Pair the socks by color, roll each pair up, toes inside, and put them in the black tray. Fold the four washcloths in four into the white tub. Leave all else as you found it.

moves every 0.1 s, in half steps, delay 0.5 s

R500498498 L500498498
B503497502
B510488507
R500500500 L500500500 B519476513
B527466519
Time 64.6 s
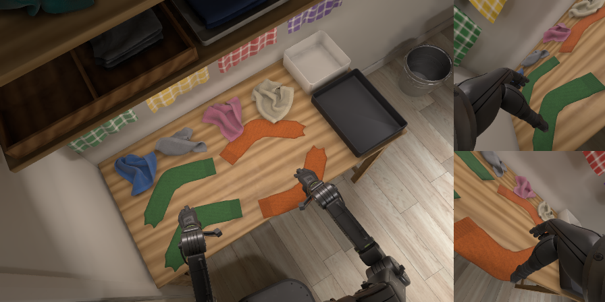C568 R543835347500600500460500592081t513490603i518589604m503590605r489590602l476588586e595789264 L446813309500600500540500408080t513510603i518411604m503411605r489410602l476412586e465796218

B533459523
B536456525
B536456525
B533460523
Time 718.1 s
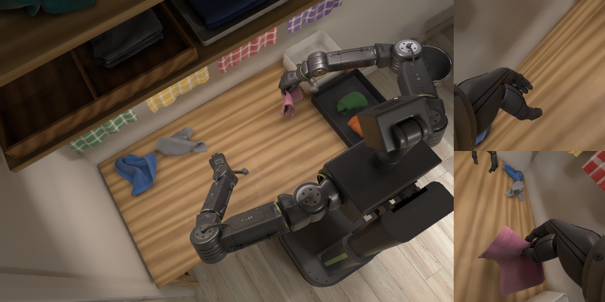C568 R534822443500600500400500510000t513536603i520549606m502547605r490541602l476542592e631773443 L466845373498600507537507407041t513488605i518434605m503433605r490432602l477431592e467762285

R551490547500534500500
R548492548500532500500
R548492550500530498500
R548492552500530498500
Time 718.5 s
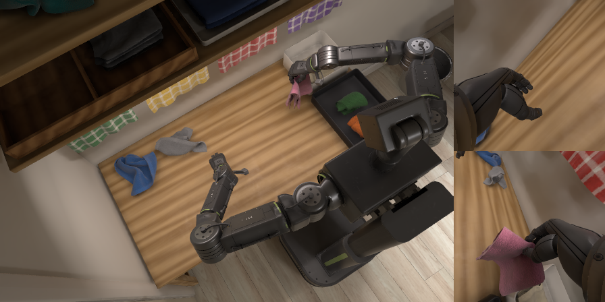C568 R542817452500600500406500534000t513536603i520549606m503548606r490541603l476542592e639771443 L466845373498600507537507407041t513488605i518434605m503433605r490432602l477431592e467762285

R548494552500530500500
R548494552500530500500
R548496552500528500500t505528484
R548496552500528500500
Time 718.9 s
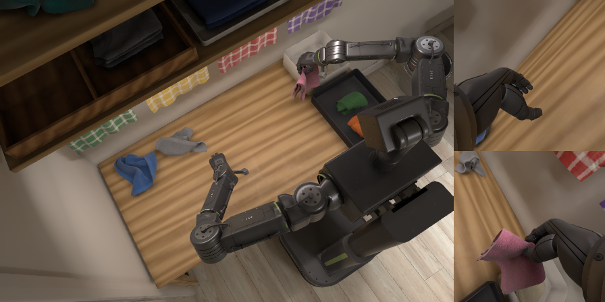C568 R551815461500600500415500552000t512536603i520548606m503548606r490542603l476542592e645769442 L466845373498600507537507407041t513488605i518434605m503433605r490432602l477431592e467762285

R548496552502528500500
R546498550502528500500
R546504550502524498500e510492497
R544510548500518498500
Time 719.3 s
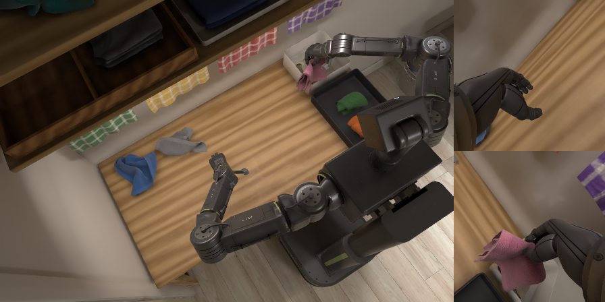C568 R558814471500600500426500567000t512536603i520548606m503548606r490542603l476542592e650768441 L466845373498600507537507407041t513488605i518434605m503433605r490432602l477431592e467762285

R543516546500516500500
R537520539500514500500
R530520532500510500500
R523516523500508500500
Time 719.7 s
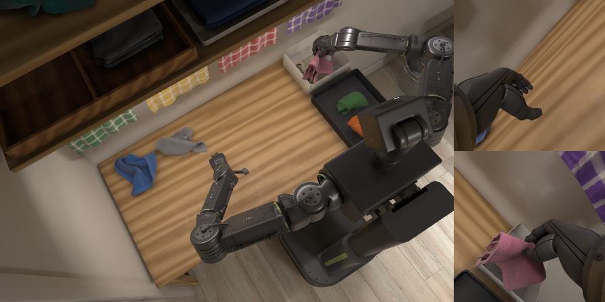C568 R565814479500600500436500577000t512536603i520548606m503548606r489542603l476542592e653768440 L466845373498600507537507407041t513488605i518434605m503433605r490432602l477431592e467762285

R514508514
hold
hold
hold
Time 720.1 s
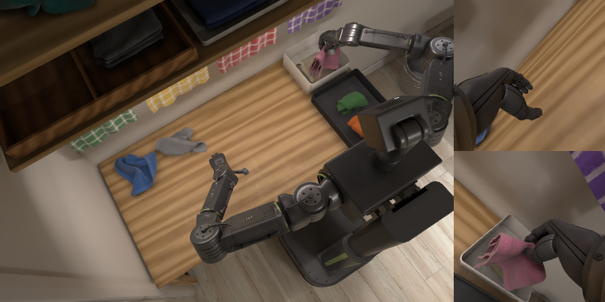C568 R572817487500600500444500583000t511536603i520548606m503549606r489543603l476542592e655767439 L466845373498600507537507407041t513488605i518434605m503433605r490432602l477431592e467762285

hold
hold
hold
hold
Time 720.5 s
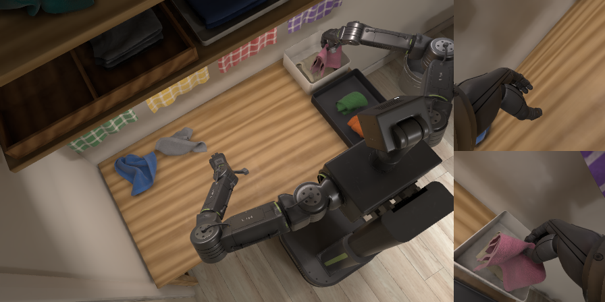C568 R575819491500600500447500585000t511536603i520548606m503549606r489543603l476542592e656768439 L466845373498600507537507407041t513488605i518434605m503433605r490432602l477431592e467762285

hold
hold
hold
hold
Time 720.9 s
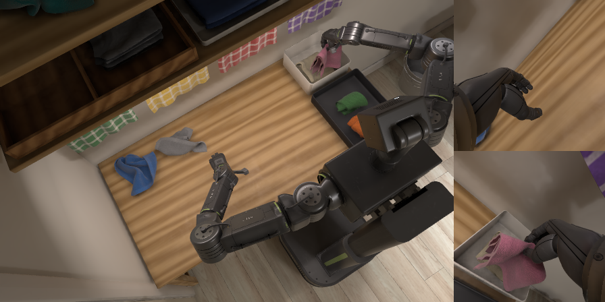C568 R575819491500600500447500585000t511536603i520548606m503549606r489543603l476542592e656768439 L466845373498600507537507407041t513488605i518434605m503433605r490432602l477431592e467762285

hold
R500508500
R498520504
R497532506
R498538504
R505540495
R512538483
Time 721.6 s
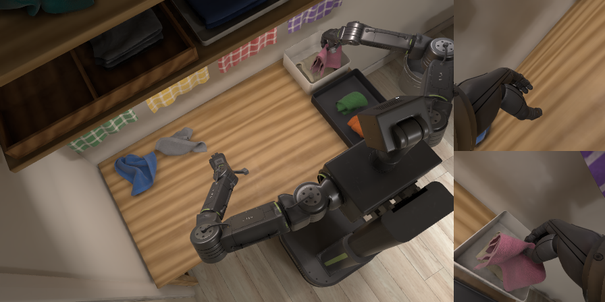C568 R575819491500600500447500585000t511536603i520548606m503549606r489543603l476542592e656768439 L466845373498600507537507407041t513488605i518434605m503433605r490432602l477431592e467762285

R515536476
R515538474
R510542481
R505546491
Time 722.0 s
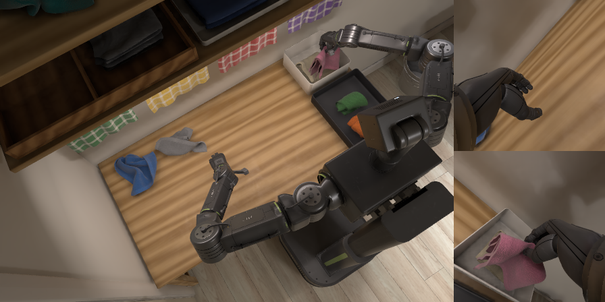C568 R574825492500600500447501585000t511536603i520548606m503549606r489543603l476542592e654770439 L466845373498600507537507407041t513488605i518434605m503433605r490432602l477431592e467762285

R502546498
R500544504
R493536511504500500500
R489530521504500502500e475510507
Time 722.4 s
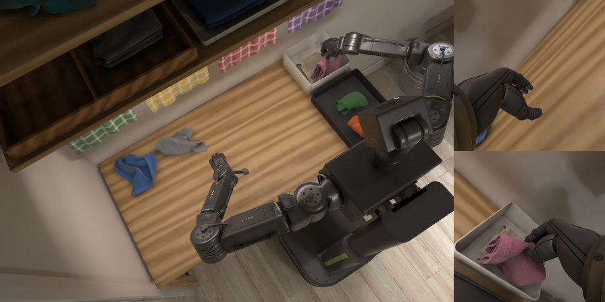C568 R577832488500600500447500585000t511536603i520548606m503549606r489543603l476542592e657773437 L466845373498600507537508407041t513488605i518434605m503433605r490432602l477431592e467762285

R482524530506500503500l501499500
R479522538
R477524537504500502500
R479524536504502502500
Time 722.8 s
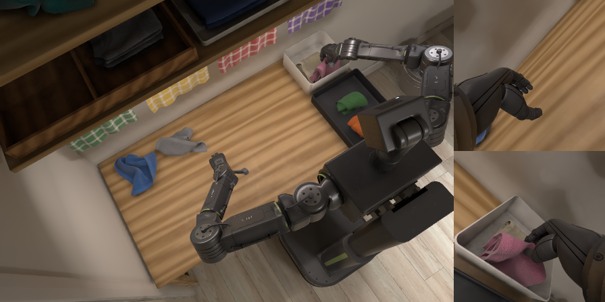C568 R577839488500600500447500585000t511536603i520548606m503549606r489543603l476542592e656776437 L466845373498600507537507407041t513488605i518434605m503433605r490432602l477431592e467762285

R480524534506502503500r500497499
R482526532506502503500
R482526530506500503500
R482528530
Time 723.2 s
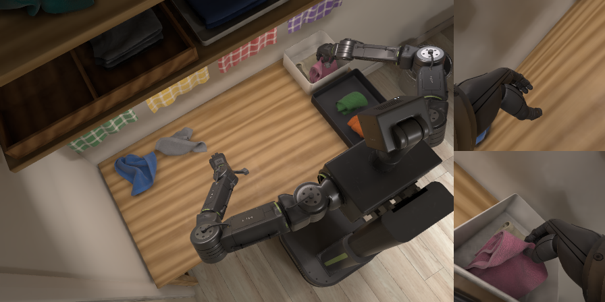C568 R573845494499600502447498585000t511536603i520548606m503549606r489543603l477541592e651778438 L466845373498600507537507407041t513488605i518434605m503433605r490432602l477431592e467762285

R482528530
R484528530
R484526528
R487524527
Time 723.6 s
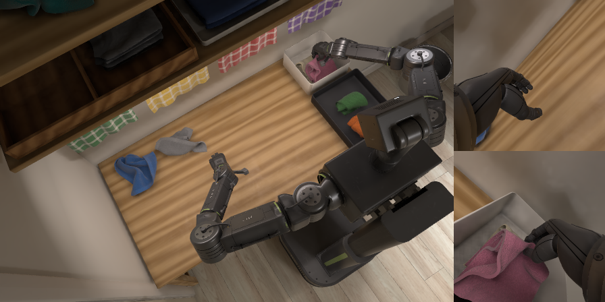C568 R569849500498600504448495585000t511536603i520548606m503549606r489542603l477541592e643781439 L466845373498600507537507407041t513488605i518434605m503433605r490432602l477431592e467762285

R489520521
R492514515
R495508507502500502500
hold
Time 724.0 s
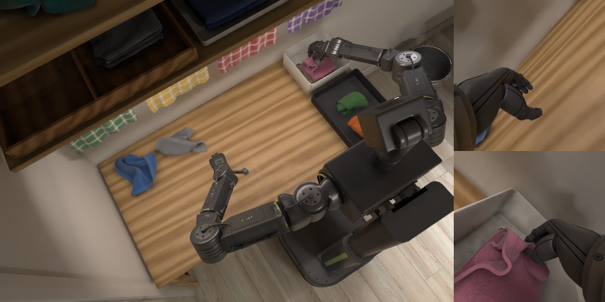C568 R566855506497600505447494585000t511536603i520548606m503549606r489542603l477541592e635784439 L466845373498600507537507407041t513488605i518434605m503433605r490432602l477431592e467762285

hold
hold
R502500502497502496500
R499500506491500493500
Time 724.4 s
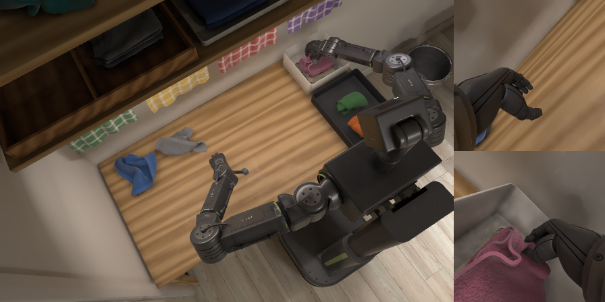C568 R564858509497600505447494585000t511536603i520548606m503549606r489542603l477541592e627786439 L466845373498600507537507407041t513488605i518434605m503433605r490432602l477431592e467762285

R495498509487500492500
R493498507487500492500t506527485i496480491
R495498505491500495500t504520490i497485493m501490495r500500499l499503500
R498500502494500497500t502506498i497493498m500496498r500504499l499504500
R500500500496500498500t501491501i498504499m500504499r500510499l500512500
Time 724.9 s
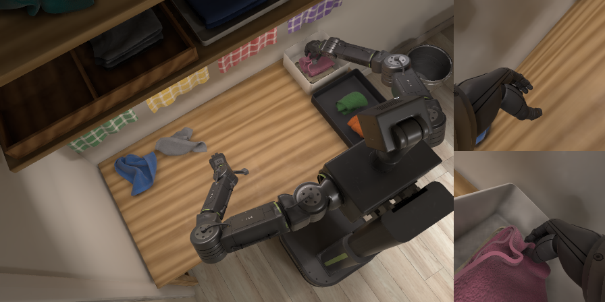C568 R563858510496600506447493585000t511536603i520548606m503549606r489542603l477541592e626787439 L466845373498600507537507407041t513488605i518434605m503433605r490432602l477431592e467762285

R502500500t502494502i498500499m500500499r501506499l501506500
R502500500t502489501i498505498m501504498r501509499l500507500
R500502500498500500500t502493501i498503499m500502499r501503500l500504500
Rt501488500i499509499m500507499r500507500l500507500
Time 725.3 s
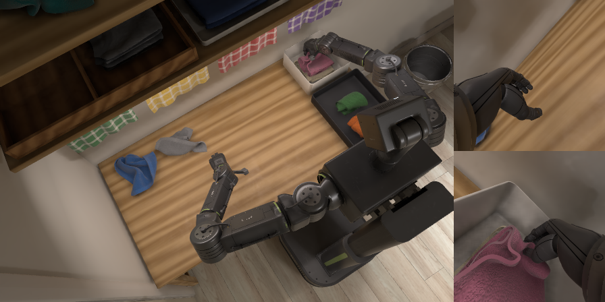C568 R562859511502600498447503585000t512536603i520548606m503549606r489543603l477542592e618786438 L466845373498600507537507407041t513488605i518434605m503433605r490432602l477431592e467762285

R502502498498500498500t501492500i500503500m500503500r500502500
R500502498t500488500i501506501m500507501r500507500l500509500
R502500500t500489499i501505501m500506501r500506500l500508500
R502500498498500500500
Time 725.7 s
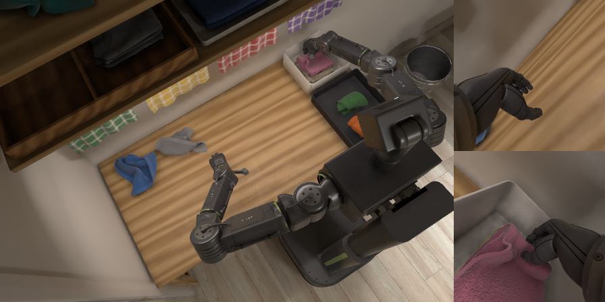C568 R562859512503600496447505585011t512528604i518551605m503552605r489552602l477551592e614786437 L466845373498600507537507407041t513488605i518434605m503433605r490432602l477431592e467762285

hold
R502498496t499498500r500501500
R502496496t499501501
R502484498504500500500t499502501
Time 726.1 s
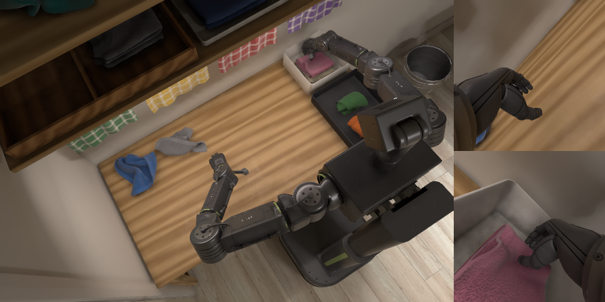C568 R562860512504600495447507585028t514517604i517558605m503558605r490558602l477559592e611787437 L466845373498600507537507407041t513488605i518434605m503433605r490432602l477431592e467762285

R504474497504500502500t500503501
R505460491506500503500t500504500
R508448487507500505500t500504500e577468526
R508442481507500505500t500503500
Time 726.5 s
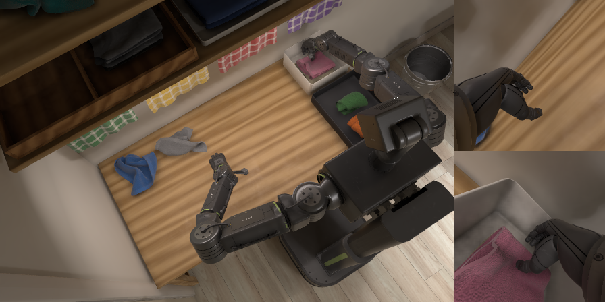C568 R562860512504600494447507585040t513510603i518562605m503563606r490562602l477564592e608787436 L466845373498600507537507407041t513488605i518434605m503433605r490432602l477431592e467762285

R511442477507500507500t500502500
R509444473507500507500
R512446469507500505500
R512450469507500505500
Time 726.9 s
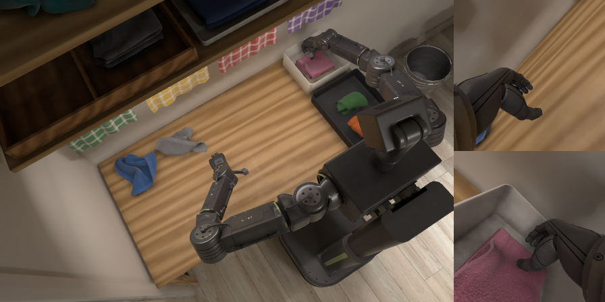C568 R562857513504600495447506585038t513512605i518562605m503563606r490563602l477565592e615785438 L466845373498600507537507407041t513488605i518434605m503433605r490432602l477431592e467762285

R512458469505500505500
R509466475505500505500
R509474479
hold
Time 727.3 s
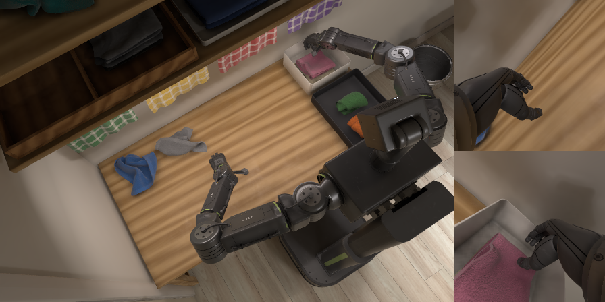C568 R563848510500600500447500585034t513515604i518562605m503563606r490563602l477565592e629779441 L466845373498600507537507407041t513488605i518434605m503433605r490432602l477431592e467762285

hold
hold
hold
R501488494500496500500t500495500i500505500m500505500r500505500l500505500 L497500506500494500500t500498500i500501500m500501500r500503500l500502500
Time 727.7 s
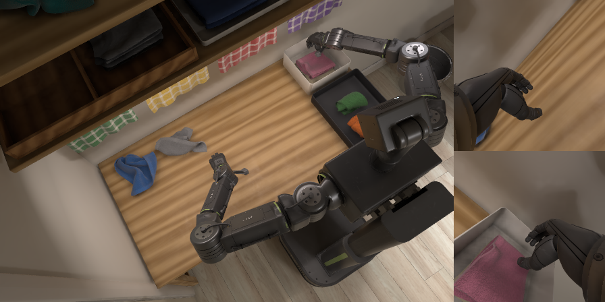C568 R565839505497600505447494585034t513516604i518562605m503563606r490563602l477565592e639776442 L466845373498600507537507407041t513488605i518434605m503433605r490432602l477431592e467762285

R501478488500492500500 L494500513500488500500t500493499i500504499m500502499
R501468478500488500500t500496500 L487502523500478500500t500498500i500501500m500501500r500502500
R500464468498486500500 L482504530498472500500t500501500m500501500
R497466457498484498500 L479506536498468500500i500499500
R496472451498482498500 L479506536500468500500
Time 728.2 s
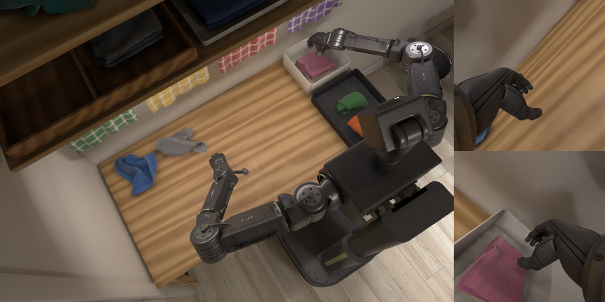C568 R565837503497600506447493585034t513516604i518562605m503563606r490563602l477565592e641775441 L466845373498600507537507407041t513488605i518434605m503433605r490432602l477431592e467762285

R495478445498482498500e523484497 L479508536500468502500
R495484443498482500500e525486495 L479508536500466502500
R495490441498482500500e521490497 L479510536500466500500e493506560
R495494441498482500500 L480512534500466500500
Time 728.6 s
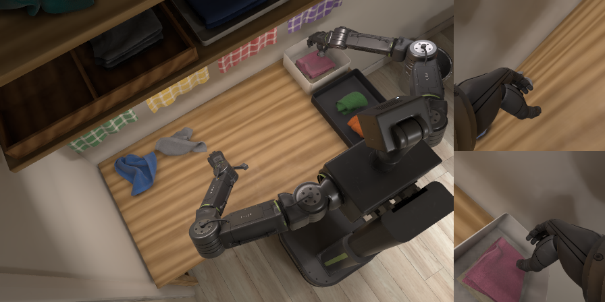C568 R565834501496600506443493582043t513511604i518567605m503567606r490567602l477569592e644773441 L464846375497600507545507411036t513484604i518435605m503435605r490435602l477433592e465763290

R495498441498482498500 L478512534500468500500
R495500443498482498500 L478512534500468502500
R495504441498482498500 L478514532500468500500
R495504441498482500500 L478516532500466500500
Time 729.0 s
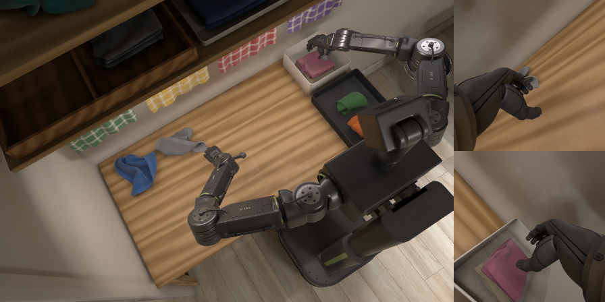C568 R564829491497600505434495575044t513511604i518567605m503568606r490568602l477569592e648770441 L459847383496600505563506423038t512486604i518435605m503435605r490435602l477433592e463765299

R495506441498482500500 L478516532500466500500
R493508443498482500500 L478518530500466500500
R495510443498482498500 L478520530500468502500
R495512443498482498500 L478522528500468502500e513518560
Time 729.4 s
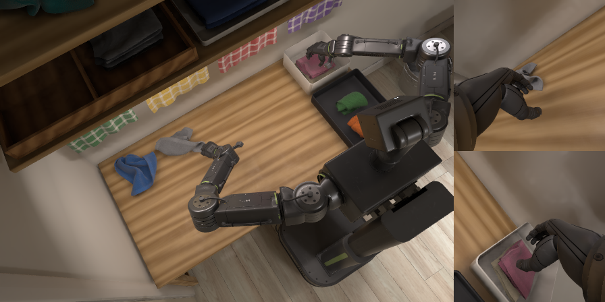C568 R563828481498600504426496567044t513511604i518567605m503568606r490568602l477569592e652770440 L455850389496600504578506437038t512486604i518435605m503435605r490435602l477433592e462767309

R495512443498482498500 L479524526500468500500e515518560
R495514443498482500500 L477524523500468500500
R495514443498482500500 L477526521500466500500
R495516443498482500500 L479526522500466500500
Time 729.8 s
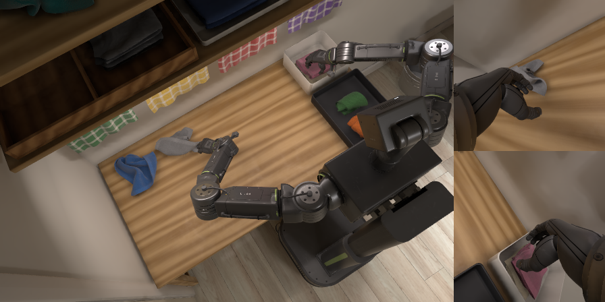C568 R562829471498600503419496559044t513511604i518567605m503568606r490568602l477569592e654770439 L451853394496600503589505455038t512486604i518435605m503435605r490435602l477433592e463770318

R495516443498482498500 L482528518500470500500
R495516445498482498500 L482526514500472502500
R494516449498482498500e492502503 L485522510500478502500
R496516451498484500500 L489516505500482500500
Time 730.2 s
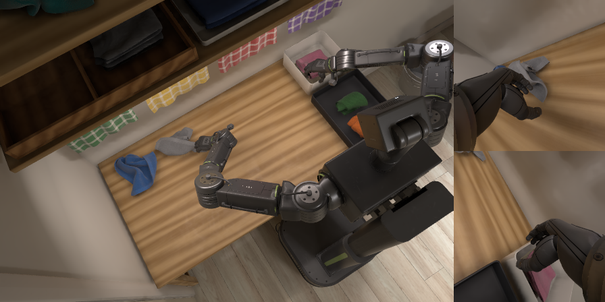C568 R561832462499600502413498550044t513511604i518567605m503568606r490568602l477569592e655771438 L446858399495600502596505473038t512486604i518435605m503435605r490435602l477433592e465773328

R497514461498488500500 L496514503
R500510470498490500500 L498512500
R500506482 L500514498
L500512498
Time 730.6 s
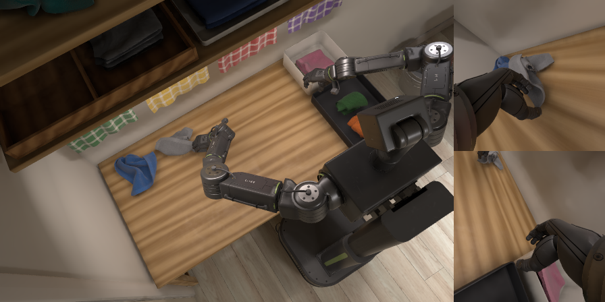C568 R560835452499600501408499540044t513511604i518567605m503568606r490568602l477569592e655773438 L442862402495600501600505492038t512486604i518435605m503435605r490435602l477433592e469778336

R500500496 L500514498
L502512498
L502510498
Li500500501
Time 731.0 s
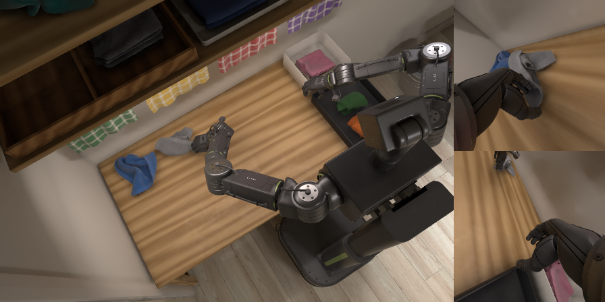C568 R560837445500600500405500532044t513511604i518567605m503568606r490568602l477569592e655773438 L441866403495600500600505500038t512486604i518435605m503435605r490435602l477433592e471781340

hold
L500502498500500500500t500497500i500502500m500503500r500503500l500501500
Lt500495500i500505500m500505500r500505500l500504500
Lt500495500m500505500
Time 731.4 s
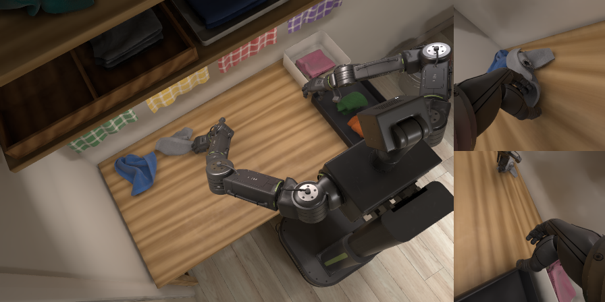C568 R560838444500600500405500531044t513511604i518567605m503568606r490568602l477569592e655773438 L441868403495600500600505500038t512486604i518435605m503435605r490435602l477433592e472782340

Lt500497500i500501500m500501500r500505500l500506500
L502502498t501492499i500504499m500502500r500505500l500506500
Lt501487497i500507498m500503499l500505500
Lt501486496i500509498m500505499r500503500l500503500
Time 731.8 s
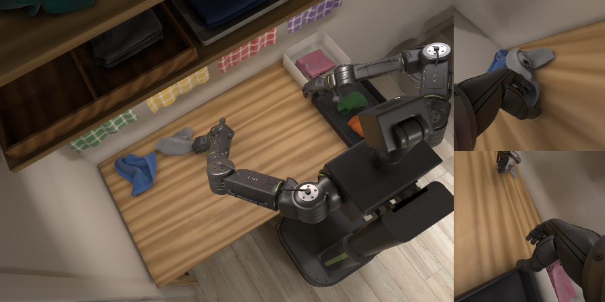C568 R560838444500600500405500531044t513511604i518567605m503568606r490568602l477569592e655773438 L441868403495600500600505500036t513485604i517437605m504436605r490437602l477434592e472783341

Lt501490497i500507499m500505499r500502500l500503500
Lt500494499i500505500r500503500l500503500
Li500504500m500503500
Lt500497499i500505499m500503500r500503500l500503500
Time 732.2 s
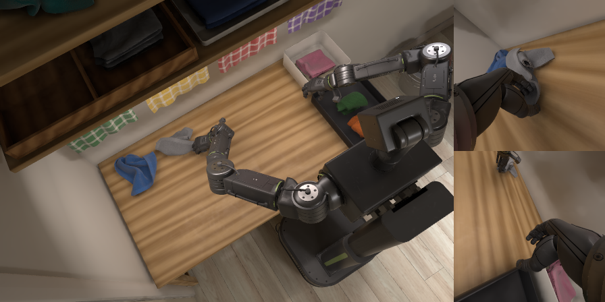C568 R560838444500600500405500531044t513511604i518567605m503568606r490568602l477569592e655773438 L441868403495600500600505500026t513478604i517440605m504439605r490443602l477441592e472783340

Lt500496499i500505499m500504500r500503500l500503500
Li500505499r500503500l500503500
Lt500496499m500503500
Li500504499m500503500r500502500l500502500
